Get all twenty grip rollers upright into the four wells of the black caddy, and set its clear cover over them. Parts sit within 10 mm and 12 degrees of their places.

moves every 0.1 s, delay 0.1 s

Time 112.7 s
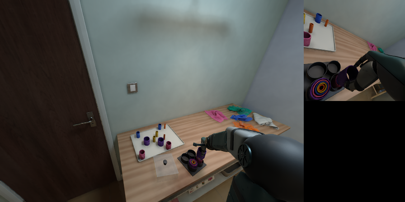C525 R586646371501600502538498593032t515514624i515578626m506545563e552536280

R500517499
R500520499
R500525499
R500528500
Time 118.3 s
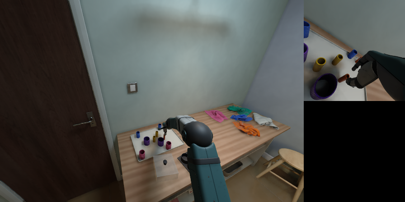C525 R529659427500600503494497600013t515526624i516566625m506543574e540561322

R500504500
R500504500
R500505500
R500505500
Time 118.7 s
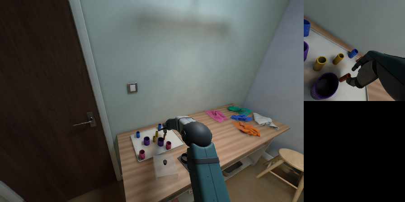C525 R529660427500600503494497600014t515527624i516567626m506544574e539562322

R500508499
R500511499
R500511500
R500509501
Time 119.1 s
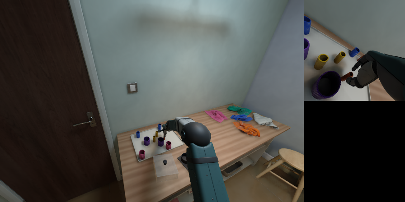C525 R529664427500600503494497600014t515527624i516567626m506544574e539563323

R500506500
hold
hold
hold
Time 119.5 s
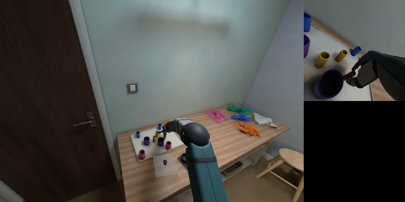C525 R529666427500600503494497600014t515527624i516567626m506544574e539564324

Rt500505500i500494500
hold
Rt500505500i500494500
Rt500504500i501494500
Rt500502500i501494500
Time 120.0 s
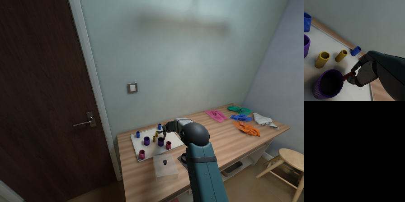C525 R529666427500600503494497600007t515531624i516562626m506544574e539564324

Rt500503499i500495498m500499499
Rt500506498i500494497m500500497
hold
Rt500509498i501493498m500500497
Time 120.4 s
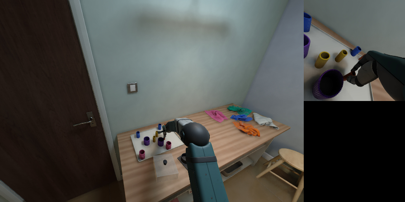C525 R529666427500600503494497600005t515531624i516559625m506544573e539564324

Rm500500497
R500495500t501508498m500500497
R500488500i501492498m500500497
R500476500m500500497
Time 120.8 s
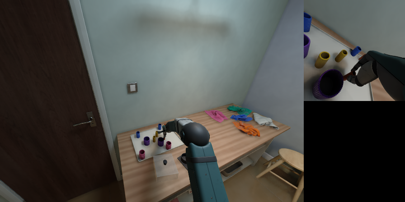C525 R529666427500600503494497600005t515532624i516559626m506544570e539564324

R501463500m500500497
R505458493
R514463480500502500500m500500498
R522474468500503500500
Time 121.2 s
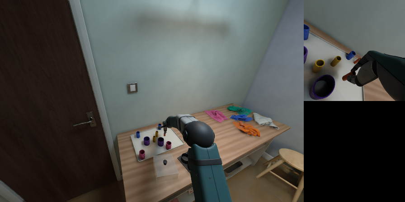C525 R529652426500600503494497600005t515532624i516559626m507544566e540558318

R528486461499504500500
R530495458499505500500
R531500457499506500500
R531500456500506500500
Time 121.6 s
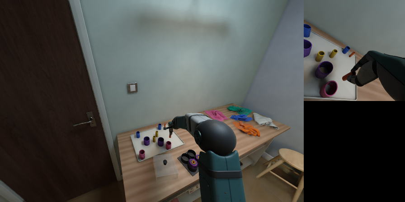C525 R541645408500600504501496600005t515532624i516559626m507544565e545545301

R532500456500507500500
R532500457499507500500
R531501458499507500500
R528501462499507500500
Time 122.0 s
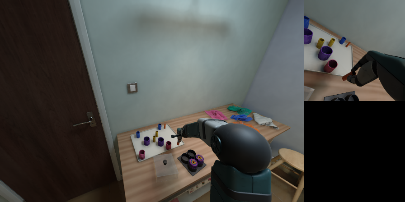C525 R554645389500600504511496599005t515532624i516559626m507544565e547538288

R524500469499506500500
R517500478499504500500
R511500488
R506500495500501500500
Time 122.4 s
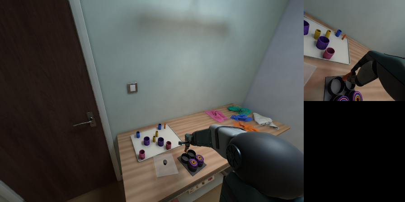C525 R562645378500600503519497598005t515532624i516559626m507544565e548536281

R503500498
hold
hold
hold
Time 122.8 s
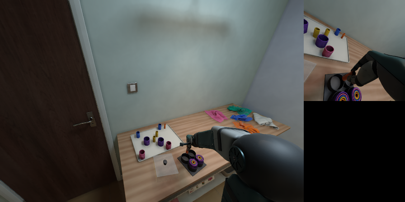C525 R563645377501600503520497598005t515532624i516559626m507544565e548536280

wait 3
R500507501500499500500
R499517501
R499529501
R500537500
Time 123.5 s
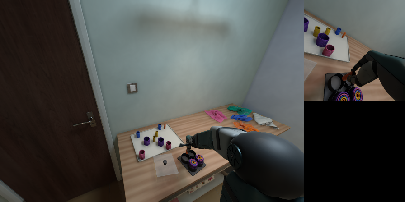C525 R563648377501600503519497598005t515532624i516559626m507544565e548537283

R500536500
R500530500
R500520500
R500512500
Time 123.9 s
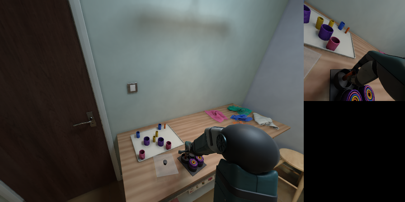C525 R563663377501600503519497598005t515532624i516559626m507544565e550541294

R500505500
hold
hold
Rt500504499i501496499
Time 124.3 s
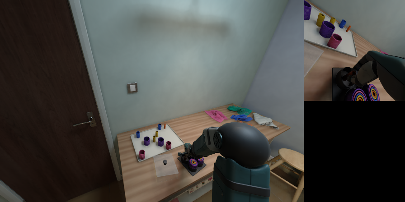C525 R563666377501600503519497598005t515532624i516559626m507544565e551542296

Rt500499500i500499500
Rt500498500i500502500
Rt500496500i499504500
Rt500494500i499508500m500500502
Rt500495500
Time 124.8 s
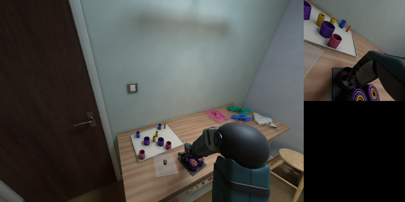C525 R563666377501600503519497598008t515530624i515561626m507544565e551542296

Rt500499500i500504499m500498505
Ri500500499m500498505
hold
Rm500500502
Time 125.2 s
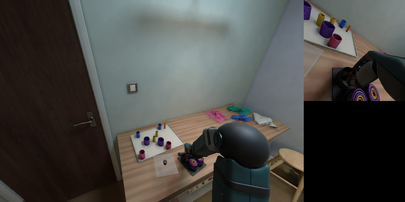C525 R563666377501600503519497598014t515526624i515567625m507543570e551542296

R500496500m500500502
R500489500
R495480504500498500500m499501502
R485473512500496500500
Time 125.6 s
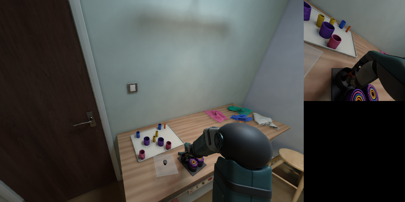C525 R563664377501600503519497598013t515527624i515567625m507542572e551541295

R473476520500493500500
R463486528500491500500m500501501
R457495532500490500500
R455499534500490500500
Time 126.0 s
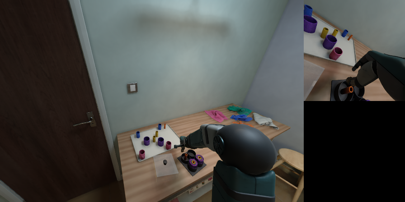C525 R553655385501600503510497599013t515527624i515567625m506543574e547540293

R455500533500491500500
R455500533500491501500
R454500533500492501500
R454500533500492500500
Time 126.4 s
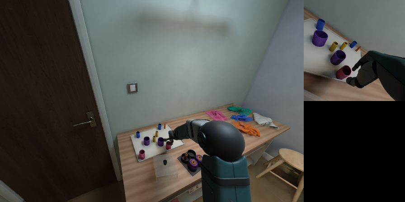C525 R535655399500600503496497600014t515527624i515567625m506543574e542545302

R455500532500492500500
R456500532500493500500
R461500528501495501500
R467500523501496501500
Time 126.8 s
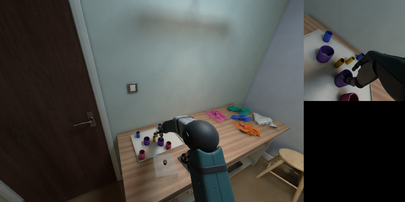C525 R516655413500600501484499599014t515527624i515567625m506543574e535553312

R477500516501497500500
R487500510500498500500
R493500504
R497500501
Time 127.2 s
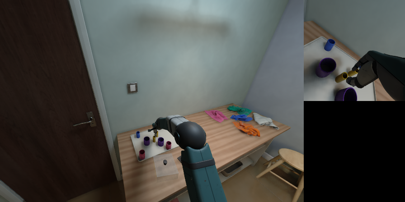C525 R506655421500600502479498598014t515527624i515567625m506543574e531558318

hold
hold
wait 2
R500504499t500495500i500504500
R500510499501500500500
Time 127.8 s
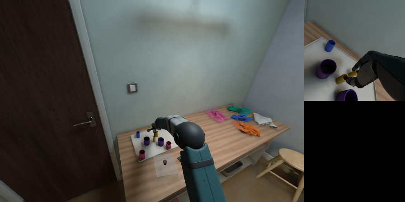C525 R505655421500600502479498598014t515527624i515567625m506543574e531559318

R500514500
R500515500
R500517500i500501500
R500518500
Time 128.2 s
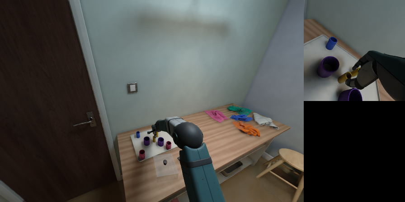C525 R505661421500600503479497598020t515522624i515571625m506544574e531560320

R500514500
R500509499
R500505499
hold
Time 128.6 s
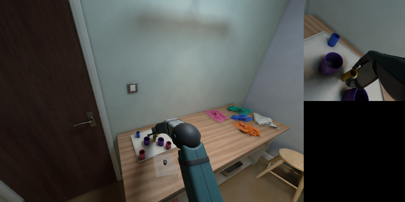C525 R505666421500600503479497598021t515522624i515572625m506544574e530563322

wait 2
Rt500505500i500496500
hold
Rt500505500i500496500
Rt500505500i500496500
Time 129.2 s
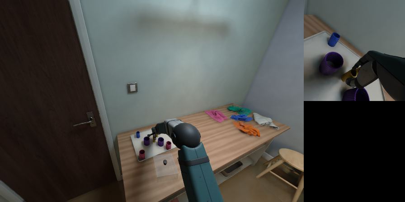C525 R505666421499600503479497598016t515525624i515569625m506544574e530563322

Rt500504500i500496500
Rt500504500i500495500
Rt500502499i500497499
Rt501506498i501494498m500500497
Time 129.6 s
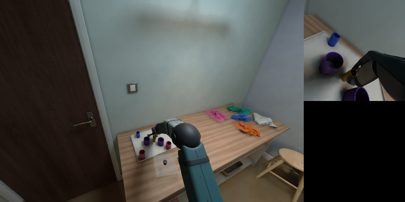C525 R505666421499600503479497598011t515529625i515566626m506544574e530563322

hold
R500499500t500508499i500494499m500500497
R500495500i500494499m500500497
R500488500m500500497
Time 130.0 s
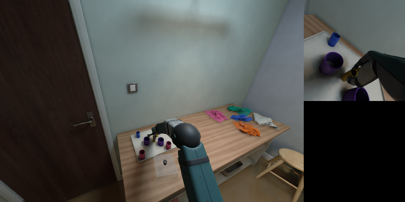C525 R505666421499600503479497598011t515529624i515565625m506544571e530563322

R500476500t501506498m500500497
R500463500
R507458495500501500500m500500497
R520463485500503500500
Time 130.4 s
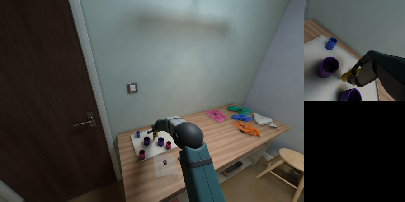C525 R505654421499600503479497598010t515530624i515566625m506544568e532557316

R532475476499505500500
R538488471499506500500m500501498
R542496469500506500500
R544499468500507500500
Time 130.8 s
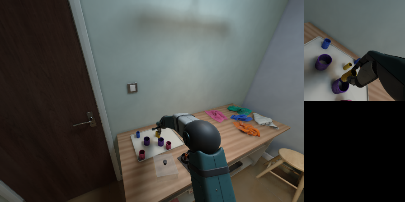C525 R519645410499600503487497599011t515530624i515566625m506545565e538547304

R544500468499508500500
R544500468499508500500
R544500468499508499500
R545500468500509499500
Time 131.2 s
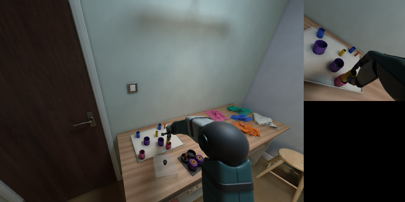C525 R535645398499600503497497600011t515530624i515566625m506545564e542542296

R544500468500509500500
R543500469499510500500
R539500472499509500500
R533500477499507499500
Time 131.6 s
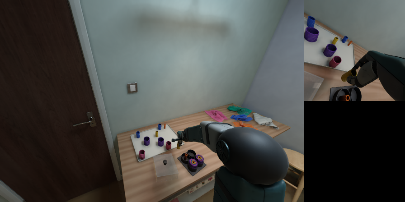C525 R554645383500600503512497599011t515530624i515566625m506545564e547537284

R524500484499505499500
R515500491500503500500
R508500496500502500500
hold
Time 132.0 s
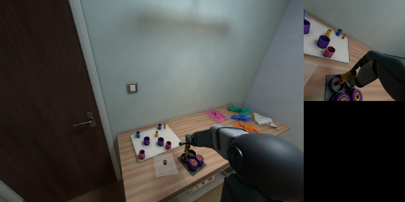C525 R562645377500600503519497598011t515530624i515566625m506545564e548536280

hold
R501500500
hold
hold
R501507500501500500500
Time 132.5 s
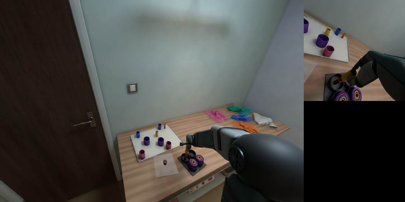C525 R563645377500600502519497598011t515530624i515566625m506545564e548536280

R501514499502501500500
R501517499
R500517500501500500500
R500520500
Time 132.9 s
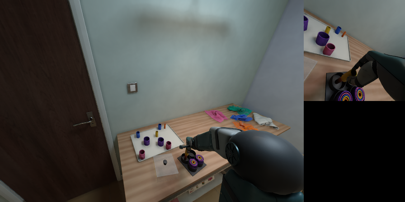C525 R563651377500600504520496598011t515530624i515566625m506545564e549537283

R500525499
R500527500t499506499i501493498
R500527500
R500520500
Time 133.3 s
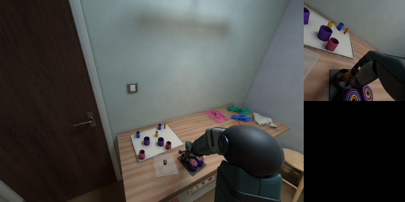C525 R563663376501600504520496598011t514529624i515565625m506545564e551541293

R500512500
R500506500
Rt502507498
hold
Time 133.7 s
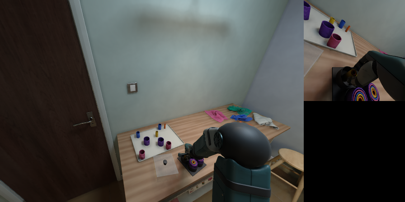C525 R563666377501600505520495598011t514529624i515565625m506545564e551542296

hold
Rt500503499i500497499
Rt499500500i500499500
Rt499498500i500502500
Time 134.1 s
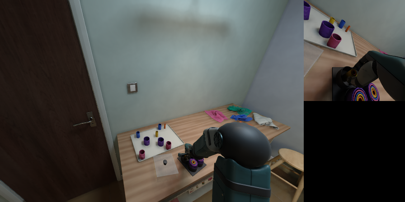C525 R563666376501600505520495598012t514529624i515566625m506545564e551542296

Rt500496500i500504500
Rt500493500i500506500m500500502
Rt501495500i500504500m500499505
Rm500500506
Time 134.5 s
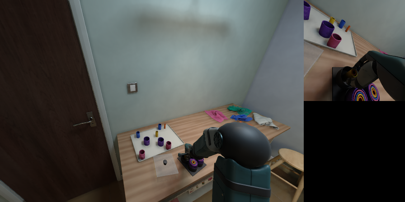C525 R563666376501600505520495598020t514523624i515571625m506544566e551542296

Rm500500506
R500495500m500500502
R500487500m500500502
R493479504500498500500m500500502
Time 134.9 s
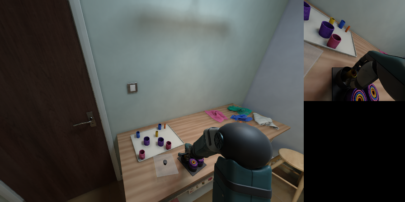C525 R563665376501600504520495598021t515522624i515572625m506544571e551542295

R481473511500495500500
R468477519500492500500m500500502
R458487525500490500500
R453495529499489500500
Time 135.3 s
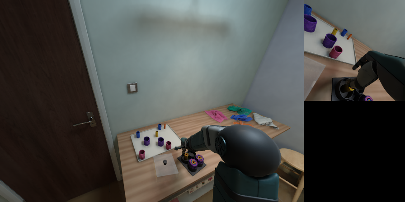C525 R554655382500600505511495599021t515522624i515572625m506544574e548539291

R451499529499489500500
R450500529500490500500
R449500529500490501500
R449501529500490500500
